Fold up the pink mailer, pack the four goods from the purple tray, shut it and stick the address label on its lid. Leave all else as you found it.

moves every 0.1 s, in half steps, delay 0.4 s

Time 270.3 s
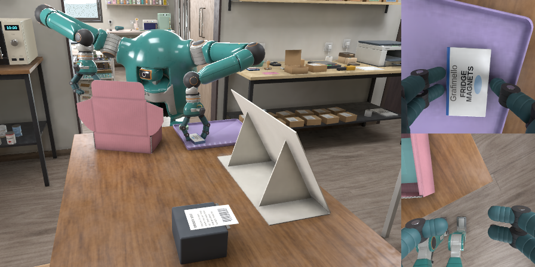C522 R380591578497599486401500516042t500470629i512529631m488529630e326513632 L498627557508598484410500456052t500534645i512466647m488464646e559546594

Lt500488498i500508499m500505499
Lt500482496i500512498m500510498
Lt500482495i500513497m500512497
L500494500i500514497m500513497
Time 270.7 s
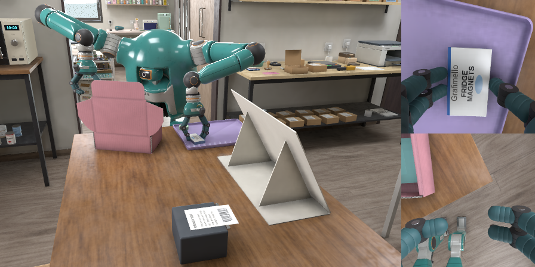C522 R380591578497599486401500516042t500470629i512529631m488529630e326513632 L498627557508598484410500456048t500534646i512468647m488469647e559546594

L499472498t500483495i500515497
L499446498
L500426500
L498414501
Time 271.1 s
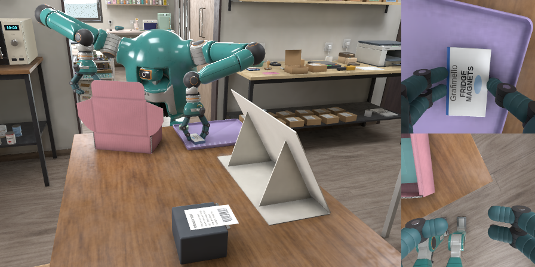C522 R380591578497599486401500516042t500470629i512529631m488529630e326513632 L498627557508598484410500456045t500530645i512469647m488468646e559546594

L487412498502504499500
L472420496502508499500e483466492
L443444495500514500500
L419468494500520500500
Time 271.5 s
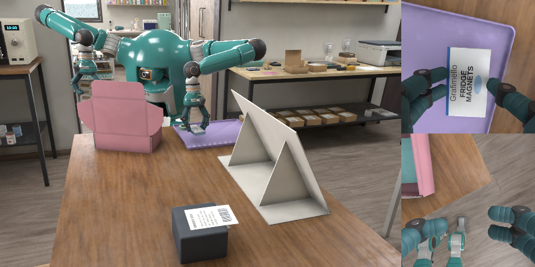C522 R380591578497599486401500516042t500470629i512529631m488529630e326513632 L498614557507598484410500456044t500530645i512469647m488468646e560542596

L404486493502524499500
L400492491500526500500
L403498494500526500500e425498455
L404500496500526500500
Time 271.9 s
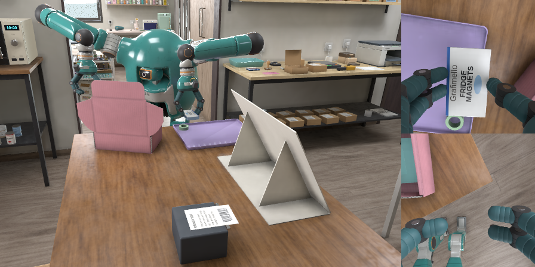C522 R380591578497599486401500516042t500470629i512529631m488529630e326513632 L488600557506598484407500464044t500530645i512469647m488468646e556536594

L402504497500526500500
L402508497499526503500
L403512499499526503500
L404514501498524501500
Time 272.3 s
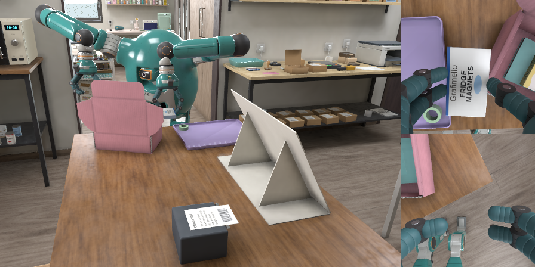C522 R380591578497599486401500516042t500470629i512529631m488529630e326513632 L470598555504599484402500480044t500530645i512469647m488468646e540536582

L402514502498524501500
L409514502498524501500
L444508501498516501500
hold
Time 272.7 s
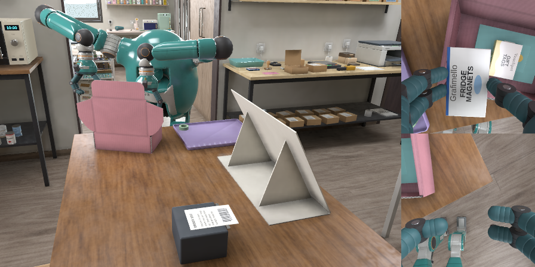C522 R380591578497599486401500516042t500470629i512529631m488529630e326513632 L448600555500599483400500500044t500530645i512469647m488468646e522539575

L500500500
L502500499
L500502496
L497516483
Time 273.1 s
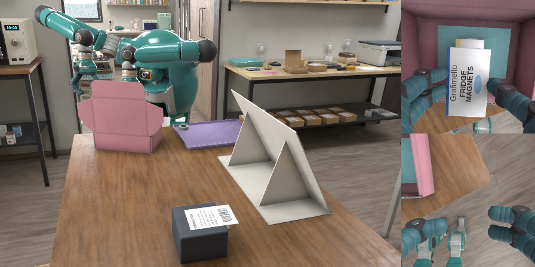C522 R380591578497599486401500516042t500470629i512529631m488529630e326513632 L430602555498598483401501516044t500530645i512469647m488468646e506541572

L495534473
L495548477e492518498
L497554488e492520498
L500554496e496528498
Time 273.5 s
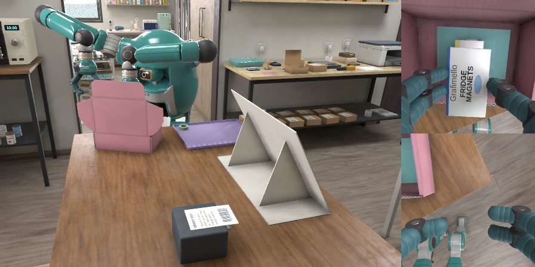C522 R380591578497599486401500516042t500470629i512529631m488529630e326513632 L430603554497598483401500516044t500530645i512469647m488468646e506541572

L502550499
L500536500
L498522501
L498510501
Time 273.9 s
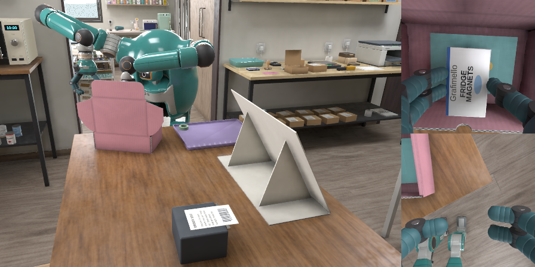C522 R380591578497599486401500516042t500470629i512529631m488529630e326513632 L429614550498598483401500516044t500530645i512469647m488468646e504546571

hold
hold
L500504500t500492498i500508499m500507499
L500508500t500499500i500501500m500500501
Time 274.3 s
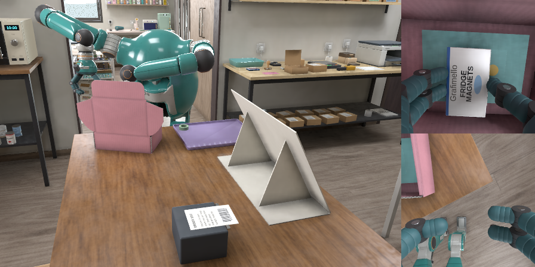C522 R380591578497599486401500516042t500470629i512529631m488529630e326513632 L429621550497598482401500516044t500530645i512469647m488468646e504551571

Lt500501500i500498500m500498500
Lt500502500i500497500m500497500
Lt500504500i500496500m500496500
Lt500507500i500495500m500494500
Li500496500m500497500
hold
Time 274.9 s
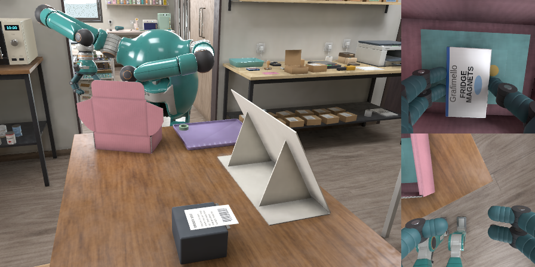C522 R380591578497599486401500516042t500470629i512529631m488529630e326513632 L429621550497598482401500516047t500532645i512467647m488467647e504551571

L500494500i500499500
L500470500
L502442499
L504422502
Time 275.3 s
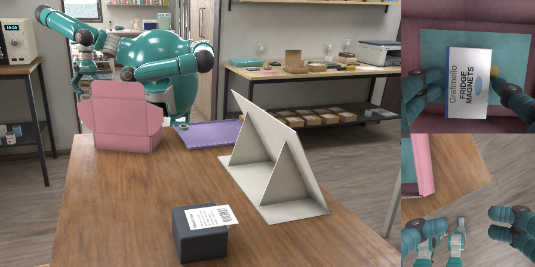C522 R380591578497599486401500516042t500470629i512529631m488529630e326513632 L429622550497598482401500516059t500538645i512462647m488462647e504551571

L510416508502502499500
L536436525508504497500
L561462542512508497500
L576484554514510496500
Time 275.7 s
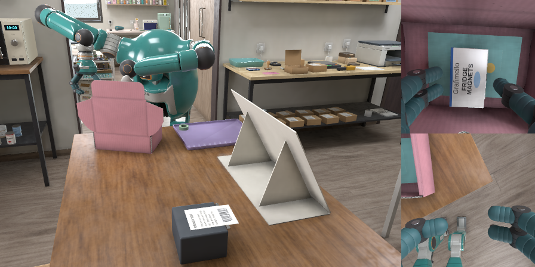C522 R380591578497599486401500516042t500470629i512529631m488529630e326513632 L429615550497598482401500516060t500539645i512462647m488462647e504548571

L577500556515510493500
L547504534510506496500
hold
L501502502
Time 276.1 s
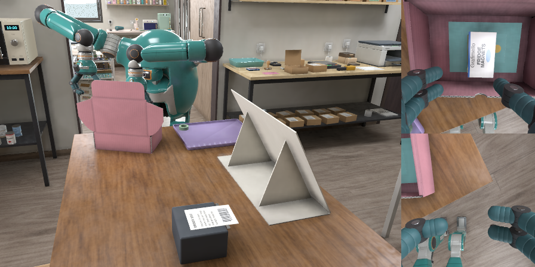C522 R380591578498599486401500516042t500470629i512529631m488529630e326513632 L439601557498599488402500520060t500539645i512462647m488462647e512541572

hold
L507502503502502499500t500502500i500498500m500498500
L535504523508506497500e531496509
L567506548512510497500e557492519
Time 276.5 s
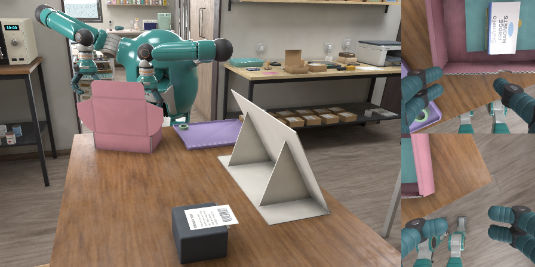C522 R380591578497599486401500516042t500470629i512529631m488529630e326513632 L447601563499600493403501524060t500539645i512462647m488462647e522540574

L582506560514510496500
L583506562516510495500
L581508558516512495500
L583508559516512495500
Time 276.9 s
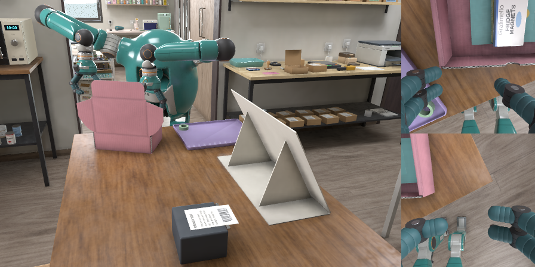C522 R380591578497599486401500516042t500470629i512529631m488529630e326513632 L450602565500600496403501526062t500540645i512461647m488461647e525540575

L583508559516512495500
L576506554516510495500
L547504534510506496500
hold
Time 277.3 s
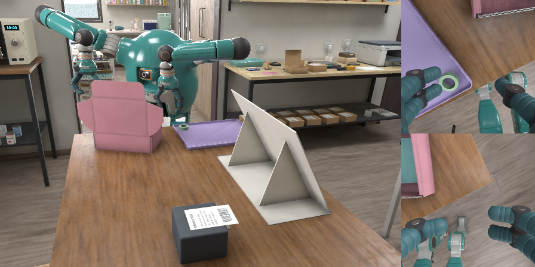C522 R380591578498599486401500516042t500470629i512529631m488529630e326513632 L470604580503600508406501535063t500541645i512460647m488461647e541540582

hold
hold
L500538500502508499500
L502572499500514500500t500495500i500504500m500503500e493530488
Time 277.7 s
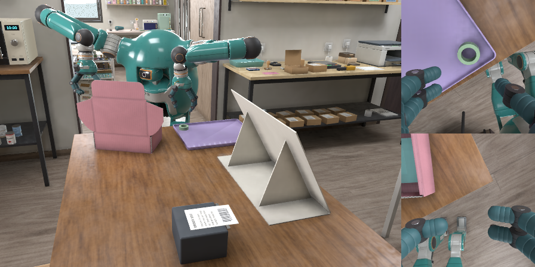C522 R380591578497599486401500516042t500470629i512529631m488529630e326513632 L484605590506599515409500540063t500541645i512460647m488461647e553540590

L501580497500514500500t500497500i500503500m500502500e490532487
L499568498500510500500t500494500i500505500m500505500
L500556500t500501500i500501500m500501500
L500544500498502501500t500501500
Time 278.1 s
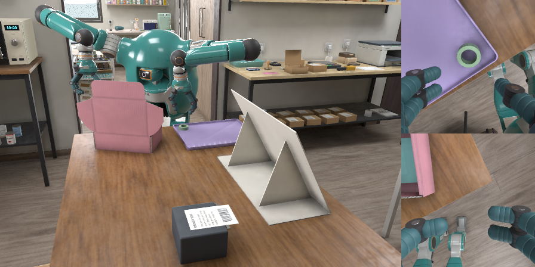C522 R380591578497599486401500516042t500470629i512529631m488529630e326513632 L483610590508598516410500544063t500541645i512460647m488461647e553542589

L500532500i500499500
L501526502
L500514500
L500508500
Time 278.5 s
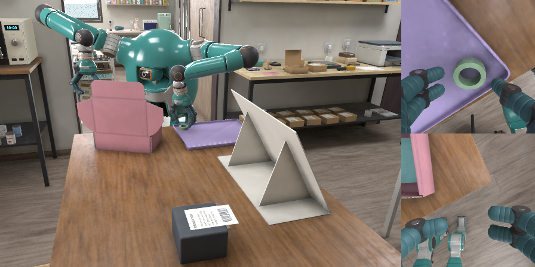C522 R380591578497599486401500516042t500470629i512529631m488529630e326513632 L484623589509598516413500549055t500536645i512464647m488464647e551549587

Li500499501
hold
hold
L498504501t500495500i500504501m500505500
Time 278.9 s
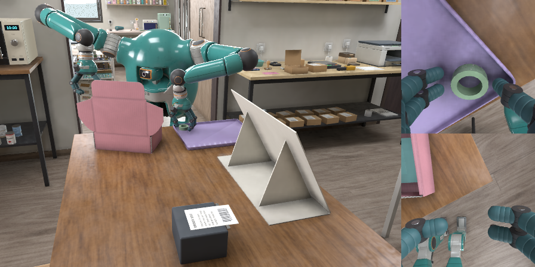C522 R380591578497599486401500516042t500470629i512529631m488529630e326513632 L484628589509599514413501549057t500538645i512464646m488463647e551551586

L497502499
L497498499t500495500m500505500
L498496501t500495500i500505501m500505500
Lt500495500i500505500m500505500
Lt500495500i500505500m500505500
Lt500495500i500505500m500505500
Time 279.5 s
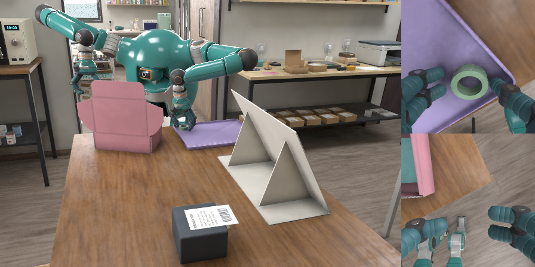C522 R380591578497599486401500516042t500470629i512529631m488529630e326513632 L484628589509599514413501549051t500534645i512465646m488467647e550551586

Lt500495500i500505500m500505500
Lt500500499i500505500m500501500
Lt500501500i500505500
Lt500496499i500502499m500503499
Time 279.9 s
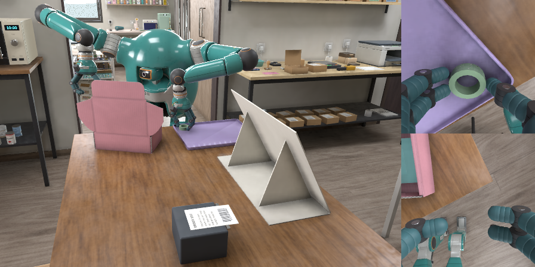C522 R380591578497599486401500516042t500470629i512529631m488529630e326513632 L483627590509599515413500550041t500529646i512470647m488472647e551551586

Lt500488498i500505499m500508498
Lt500485496i500507498m500510497
hold
L500494500i500509498m500511498
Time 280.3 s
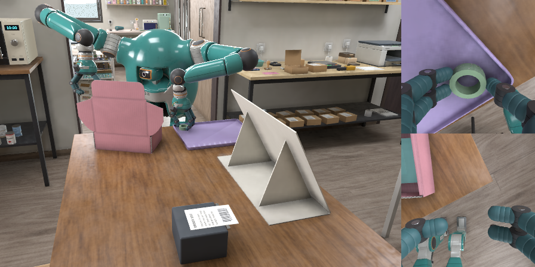C522 R380591578497599486401500516042t500470629i512529631m488529630e326513632 L483627590508599515413500550039t500529646i512475647m488473647e551551586

L500470500
L499442498
L499420498
L497410499502502499500
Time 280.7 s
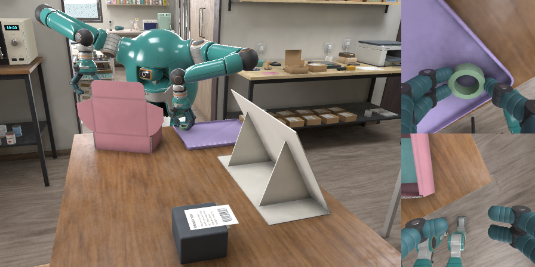C522 R380591578497599486401500516042t500470629i512529631m488529630e326513632 L483627589508599515413500550035t500526645i512474647m488473647e551551586

L484414489502510499500m500512497e484456493
Re500502500 L465424477500522500500t500486496i500511497m500513496e461462479
L445454464500536500500t500488497i500509498m500512497
L430486456502544499500m500511497
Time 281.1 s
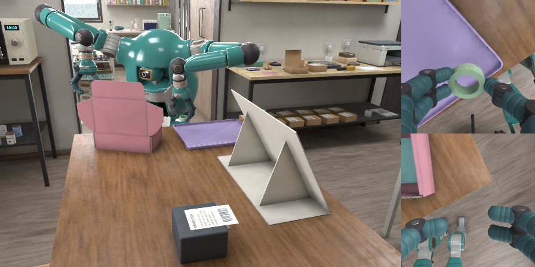C522 R380591578497599486401500516042t500470629i512529631m488529630e326513632 L483616589508599515413500549035t500526645i512474647m488473647e552546588

L426502452499546498500
L426504452500548500500t500487496
L427504454500548500500t500486496i500510497m500512497
L426504452498550501500t500485495i500511497m500513496
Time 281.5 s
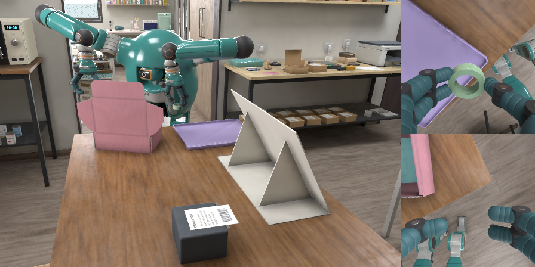C522 R380591578497599486401500516042t500470629i512529631m488529630e326513632 L474600584511599513425500566035t500526645i512475647m488474647e544539584

L426504452498550501500t500483495i500512497m500514496
L426504452498548501500e419500487
L426504452498548501500
L423504451498550501500
